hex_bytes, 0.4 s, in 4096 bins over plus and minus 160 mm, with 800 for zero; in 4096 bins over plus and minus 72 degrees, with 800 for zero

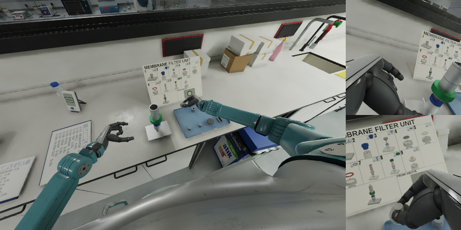R 73 541 521, -75 63 19, 25 0 97, 4, tips 15 33 124, 16 60 125, 6 44 67. L -214 478 282, 75 50 43, 50 0 -87, 51, tips 15 -2 124, 15 -92 125, 6 -44 74. Base. Camera 653, 0 78 62, 100 0 0

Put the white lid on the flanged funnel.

B6F5F46718B37F7776FFF8008008008008008008018017EF800800800800800800767800800800800800800800800800800800800
